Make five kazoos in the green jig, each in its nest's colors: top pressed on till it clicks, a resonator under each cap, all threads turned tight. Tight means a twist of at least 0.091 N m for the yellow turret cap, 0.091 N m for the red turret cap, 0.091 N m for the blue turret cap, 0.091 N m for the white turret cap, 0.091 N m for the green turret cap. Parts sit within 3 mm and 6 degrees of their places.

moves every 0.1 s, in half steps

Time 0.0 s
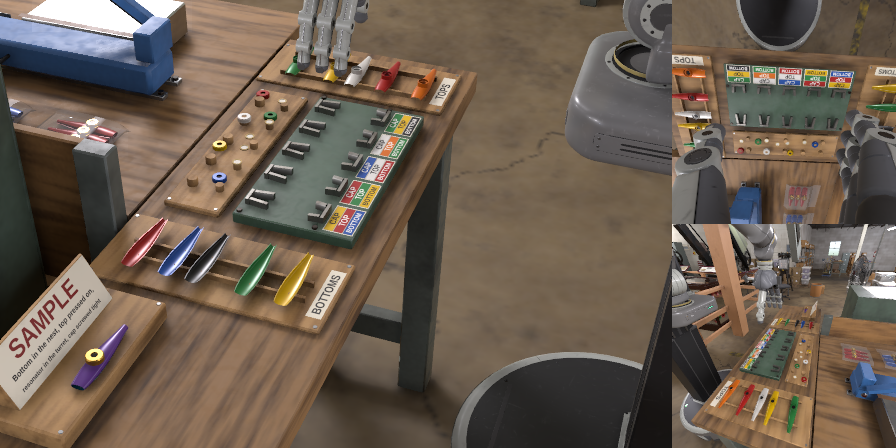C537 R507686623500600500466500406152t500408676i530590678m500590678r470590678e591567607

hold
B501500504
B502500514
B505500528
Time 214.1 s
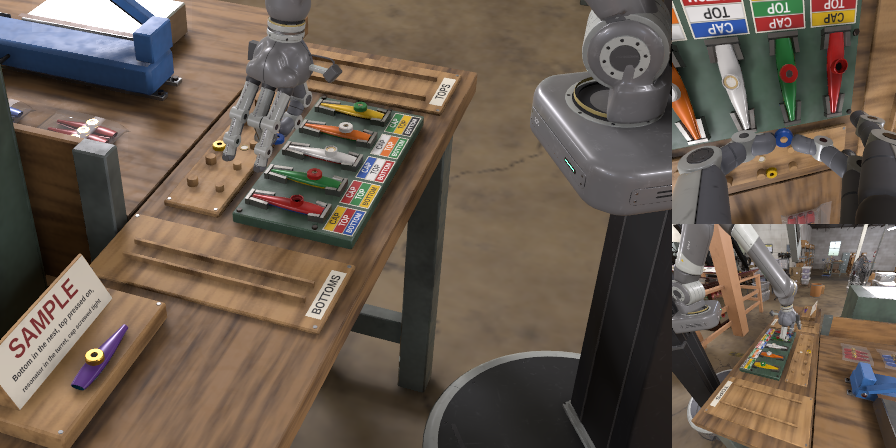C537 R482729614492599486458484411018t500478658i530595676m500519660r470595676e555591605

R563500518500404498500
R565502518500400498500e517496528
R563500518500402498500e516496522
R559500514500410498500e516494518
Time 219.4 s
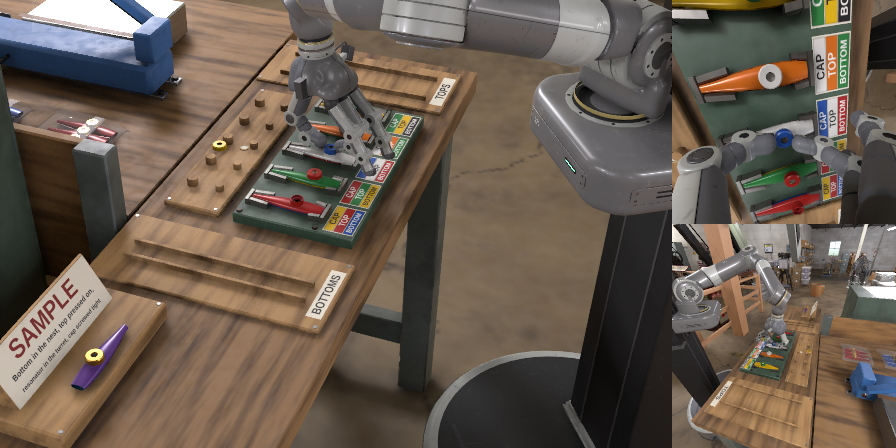C537 R503738620512599490576484438018t500479657i530595676m500520660r470595676e531637542

R502506500500584500500
R502506500500550500500
R500506500498522500500
hold
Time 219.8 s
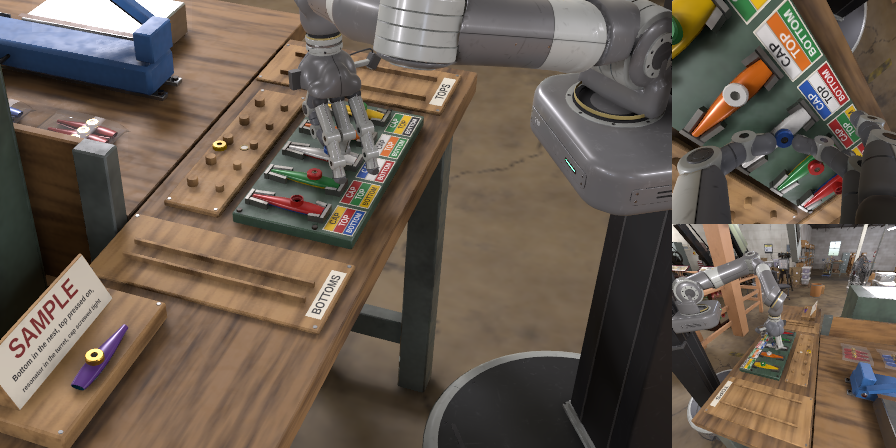C537 R503738620507599485543484411018t500479657i530595676m500520660r470595676e530642541

R500506498500502500500
hold
hold
R500500498t500504499m500491496
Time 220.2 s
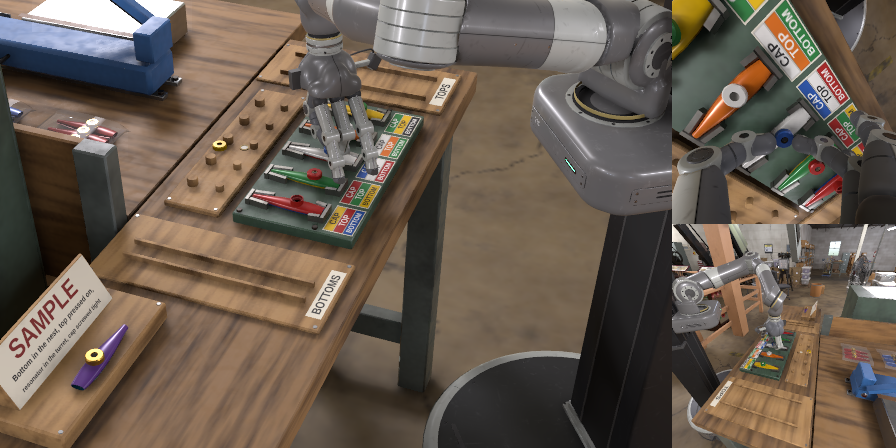C537 R503738620506599485542484411018t500479657i530595676m500520660r470595676e530642541

R500498498t500501500m500496499
R502498498t500499500m500501500
R502498498500498500500t500498500m500503500
R500498500500486500500t500497500m500504500
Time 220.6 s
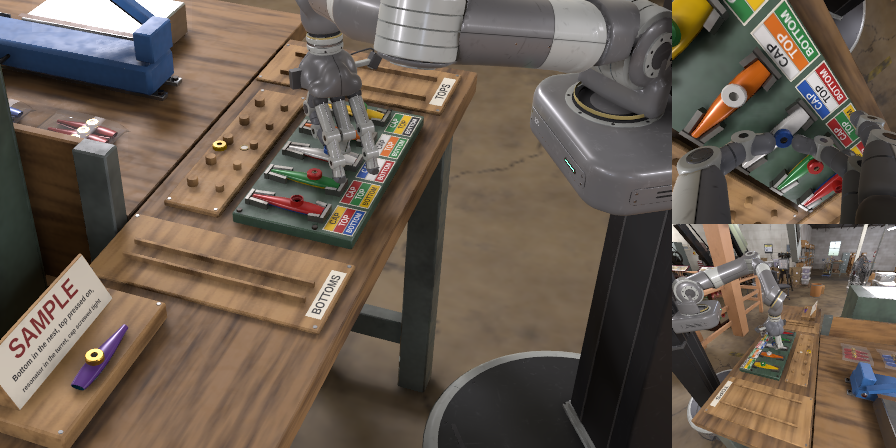C537 R503738620507599485542484411019t500478658i530595676m500520660r470595676e530641541

R498498500500468500500t500497500m500504500e502490504
R500498500500434498500i500513493r500513493
R500500498500402498500t500498500i500520489r500517491
R500498498500388500500i500518490r500520487
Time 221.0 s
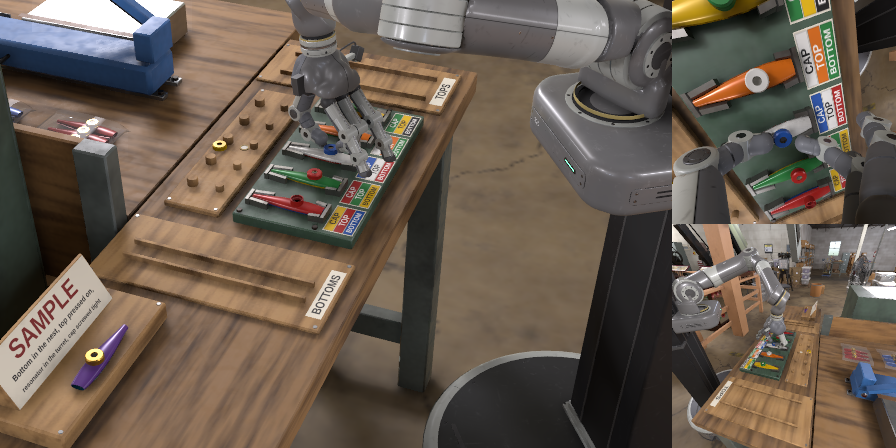C537 R503738620513599490579483442026t500475657i530606670m500524660r470605671e532636542

R500498500500384500500i500514490r500516489
R500500498500386500500i500511491r500513490
R500500498500386500500i500509493
R500500498502386500500r500504496
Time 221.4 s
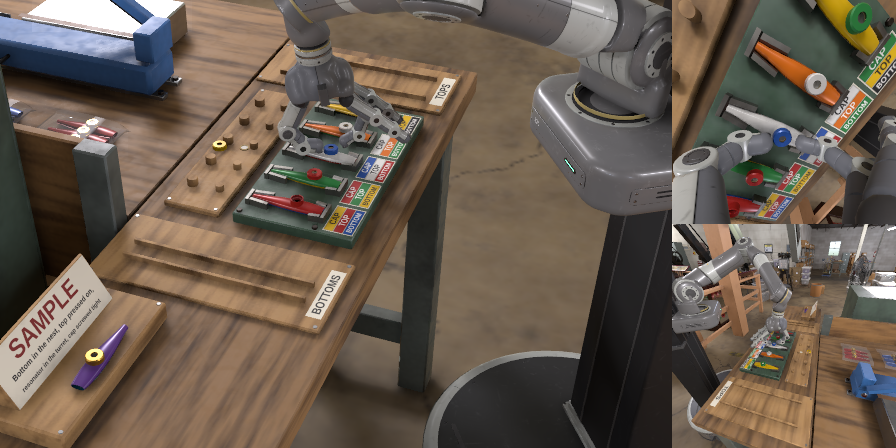C537 R503738620516599504595484526027t500474658i530622659m500524660r470622659e537624542

R500500498502386500500i500502498
R502500500500386500500e537440513
R502498500500386500500i500501499
R502498500500386500500i500503497
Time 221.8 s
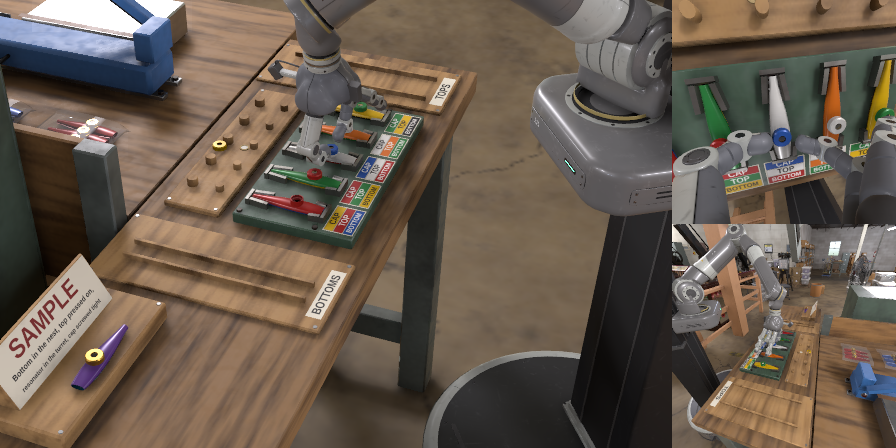C537 R503738620507599515539484591027t500474658i530621661m500524660r470624657e545611546

R502500500500388500500i500503497
R502500500500390502500i500505496
R502500500500392502500
R502498502500398500500i500505496
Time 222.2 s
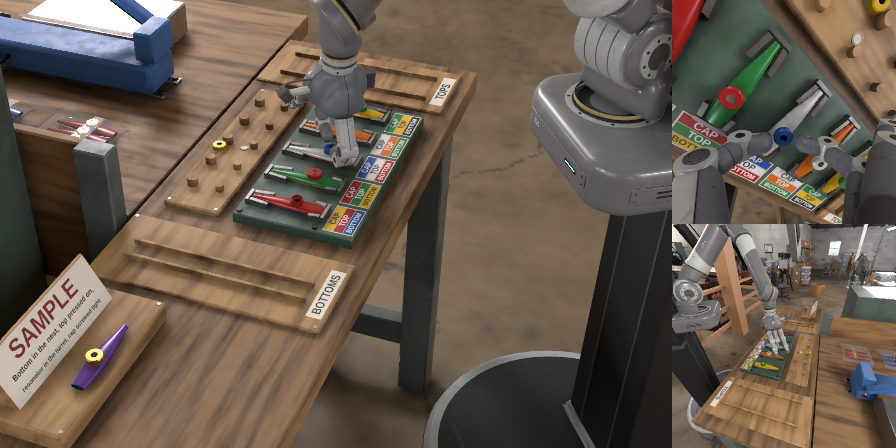C537 R503738620493599515457484589027t500474658i530622659m500524660r470624657e553595564

R500498502500404500500
R500500500500408500500i500501499
R500500500500412500500
R500498502498414500500
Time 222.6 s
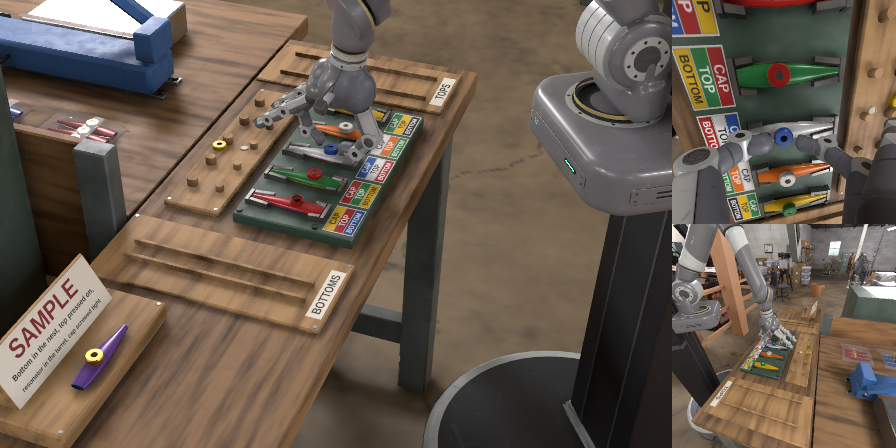C537 R503738620485599508412483545027t500474658i530625657m500524660r470624657e558588583

R502500502498410500500
R502500502498410500500
R500500500498408500500e507500557
R498500500500404500500
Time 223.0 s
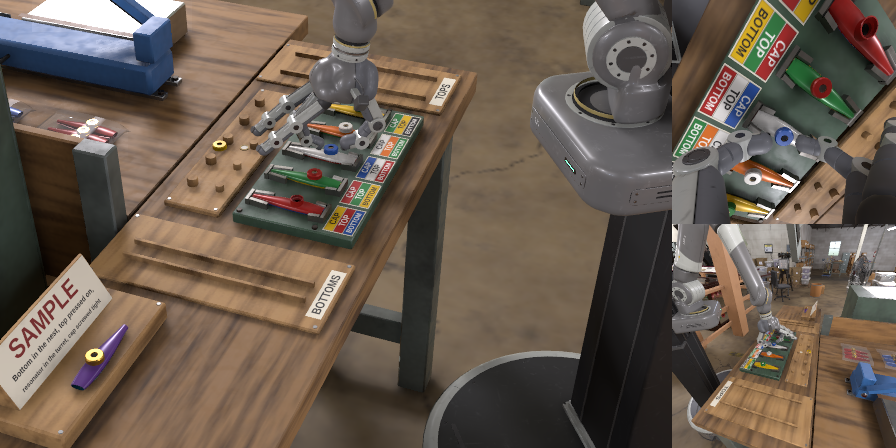C537 R503737620484599497404484477027t500474658i530625657m500524660r470624657e561586598

R500500502500402500500
R500500502498396500500
R500500500498392500500
R498500500500390500500
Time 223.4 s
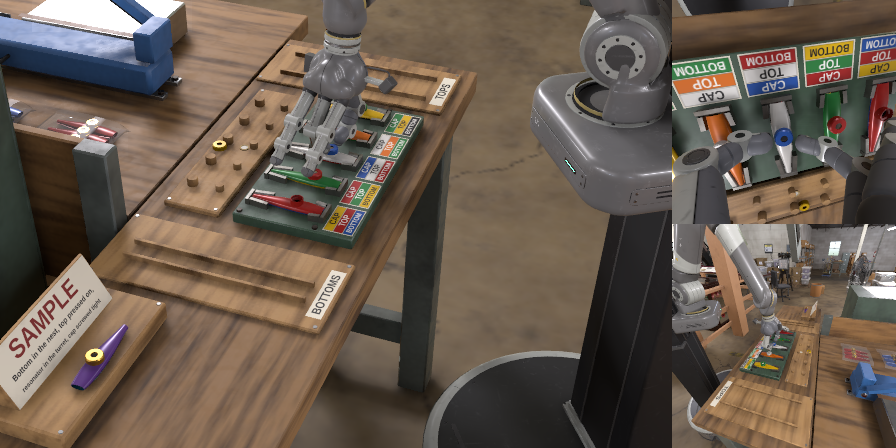C537 R503737620493599485458484411027t500474658i530625657m500524660r470624657e561588609

R498500500500388500500
R500502500500386498500e482518524
R498502502500390498500
R498504500500420500500
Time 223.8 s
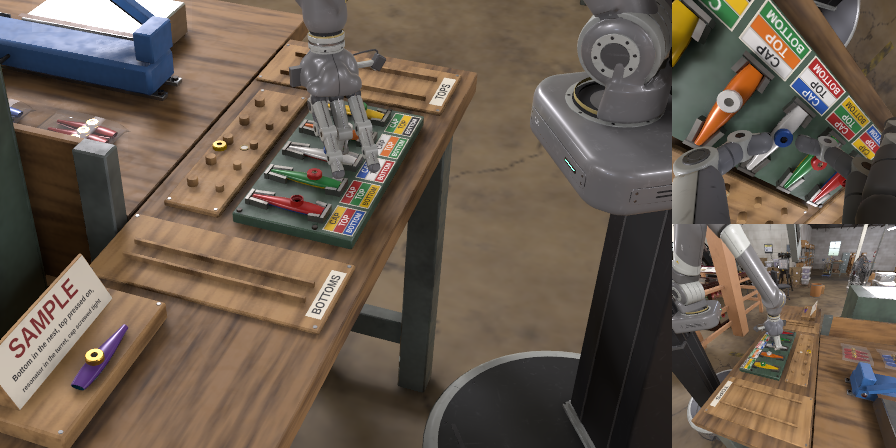C537 R503738620507599485542484411027t500474658i530625657m500524660r470624657e558592615

R500502500500454500500
R502500500500480500500
hold
R500500498500500500500
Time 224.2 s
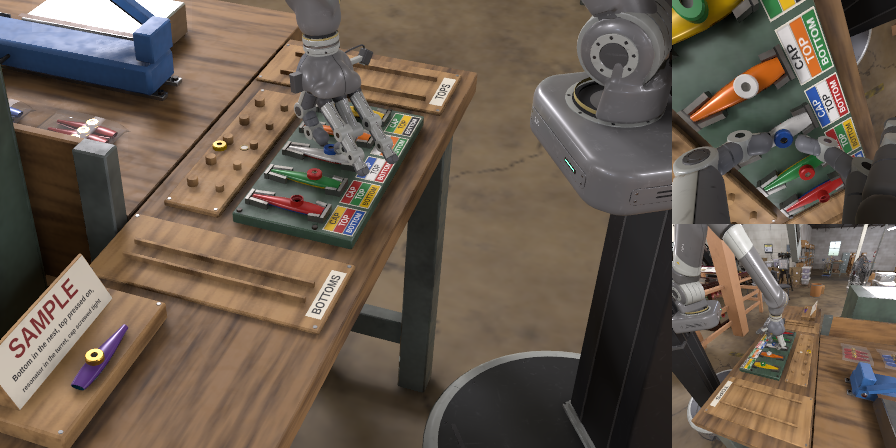C537 R503738620510599487560484422027t500474658i530625657m500524660r470624657e557593616

hold
R500500500
hold
Rt500505500m500495500
hold
Rm500495500
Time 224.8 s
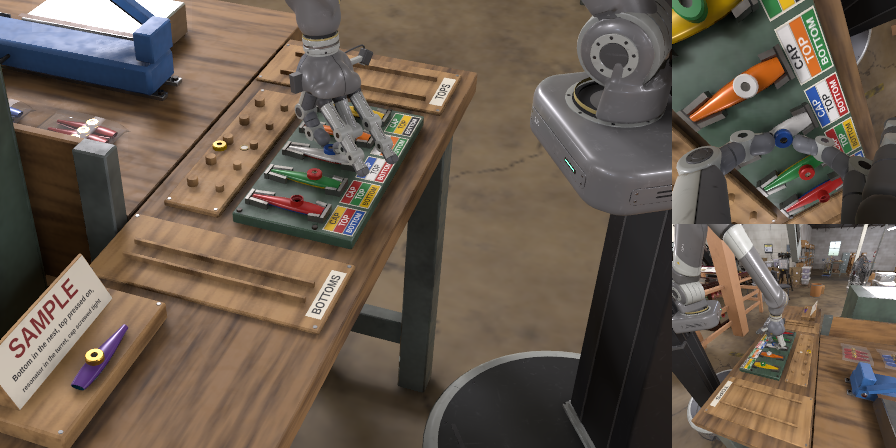C537 R503738620510599487560484422021t500477658i530625657m500521660r470624657e557593616

Rt500503500m500495500
Rt500498500m500495500
Rt500500499i500499501m500497498r500500501
Rt500503497i500496503m500493495r500496504
Rt500507496i500493506m500489493r500493506
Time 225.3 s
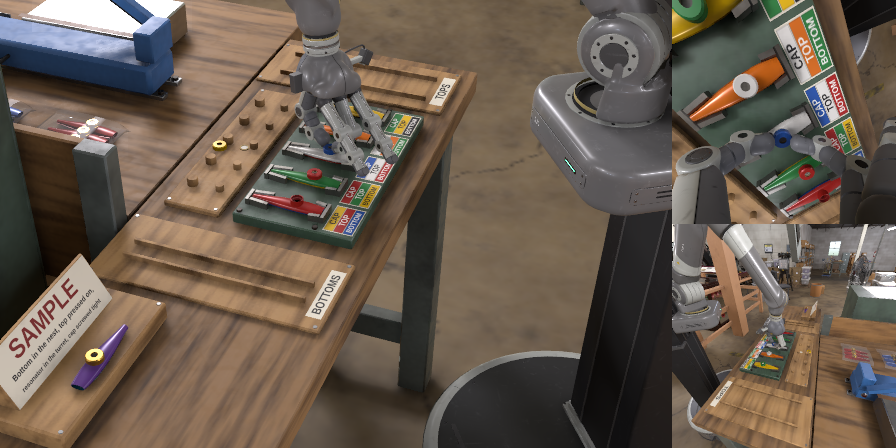C537 R503738620510599487560484422018t500477657i530623658m500518660r470624658e557593616

R500502500500506500500t500508496i500493506m500488493r500493506
R500504500500518500500t500509496i500492506m500486493r500492506
R500504500500544500500i500492506r500492506
R502504500500582500500i500492506r500492506
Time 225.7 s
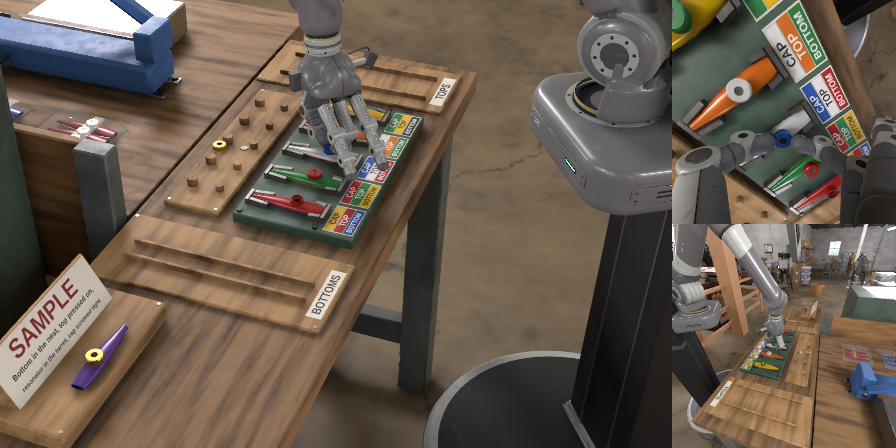C537 R503738620507599486546484413018t500477657i530614666m500518660r470614665e558592616

R502504500500608500500t500508497i500492505r500492505e508488477
R502504500498616500500i500492505r500492505
R502504500498616500500r500492505
R502504500500616500500i500494503r500492504
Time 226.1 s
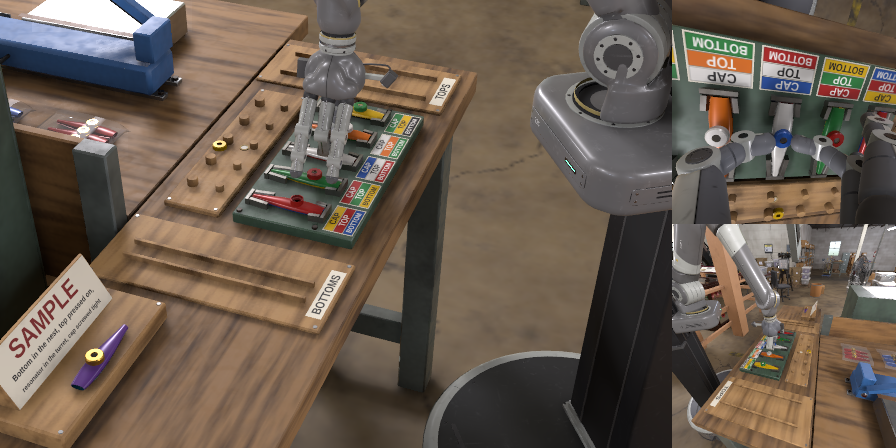C537 R503738620493599485464483408018t500478657i530605672m500519660r470605672e560589610

R502504500500614498500
R502504500498608500500i500495502
R502504500500602500500i500495502r500496502
R502504500500598500500i500495502r500496502
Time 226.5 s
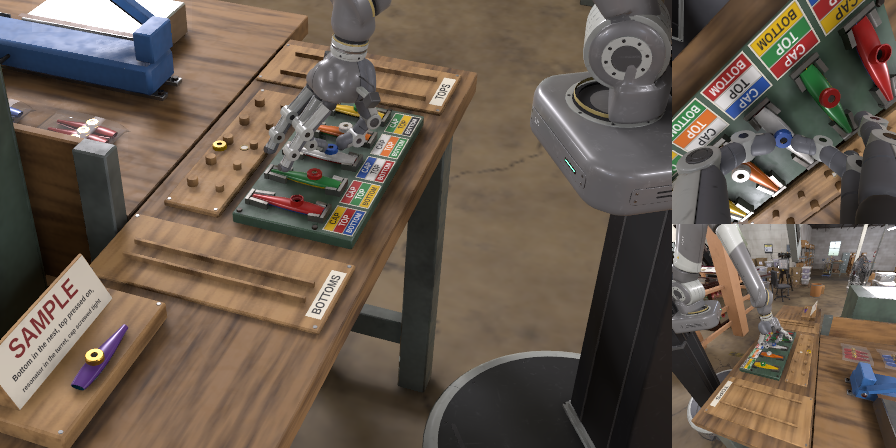C537 R502738620484599494408483465018t500478657i530598675m500519660r470598675e561587600

R502504500500594500500e484502432
R502504500500592498500
R502504500500590498500
R502504500500592500500
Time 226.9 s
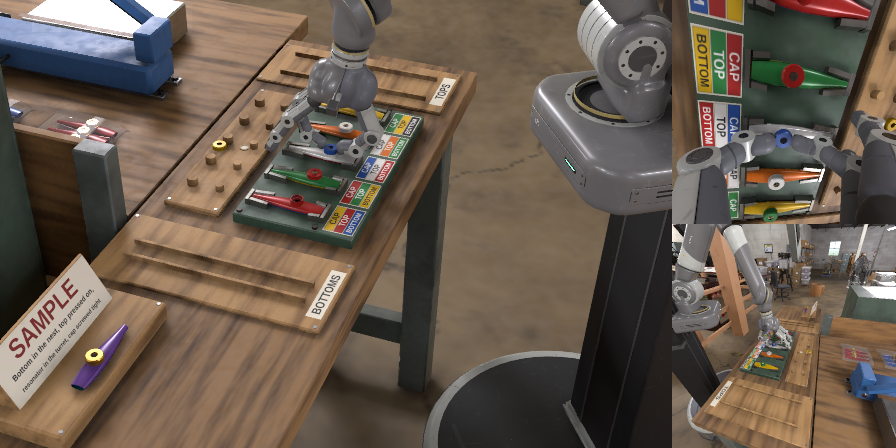C537 R502738620485599505407484533018t500478657i530595676m500519660r470595676e558588584

R502504500500592500500
R502504500502592500500
R502506500502596498500
R502506500500602498500
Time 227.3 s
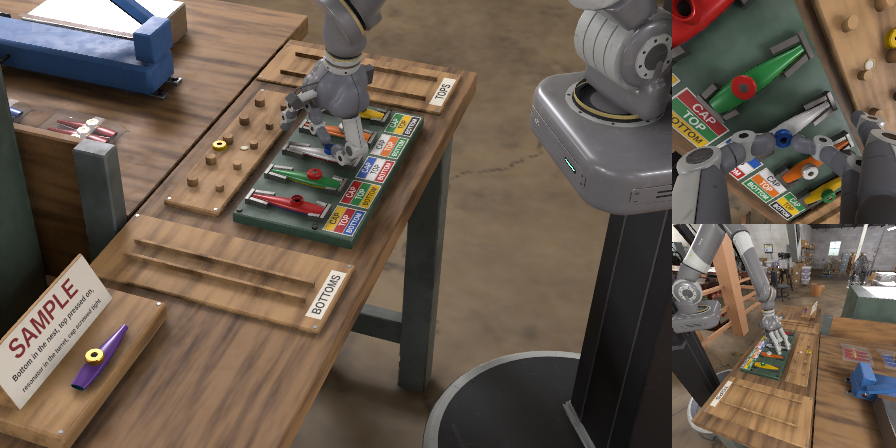C537 R502738620492599514452484586018t500478657i530595676m500519661r470595676e553595565

R502506500500606500500
R502504500502612500500
R502504500502616500500
R502504500500616500500
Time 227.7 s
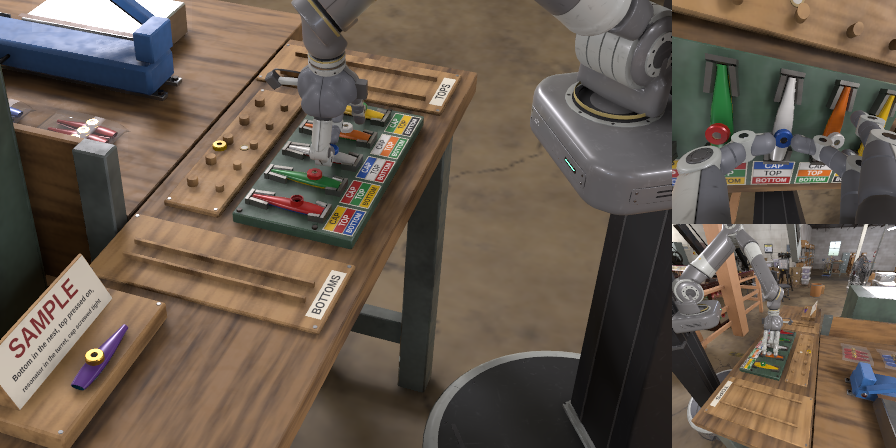C537 R502738620504599516522484596018t500478657i530595676m500519661r470595676e546610547

R504504500500616500500e462580460
R502504500500616498500
R502504500500616498500
R502506500500616500500
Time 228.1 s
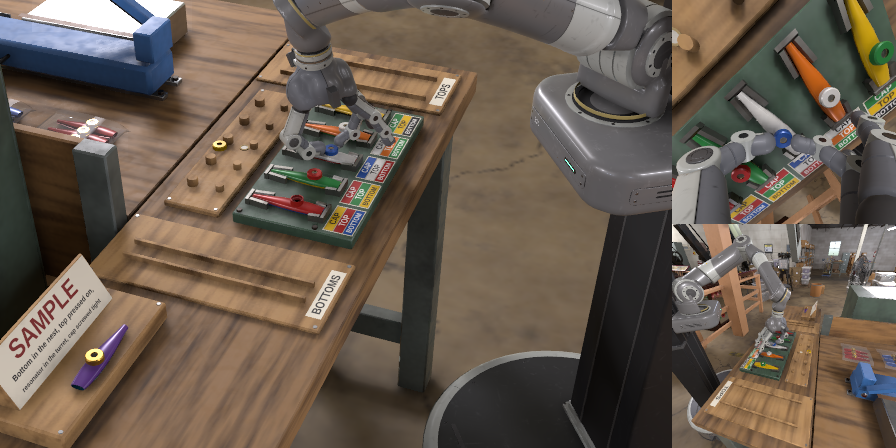C537 R503738620516599506593483533018t500478658i530595676m500518660r470595676e537625541

R502506500500618500500
R502504500500616500500
R502506500500616500500
R502506500498618500500
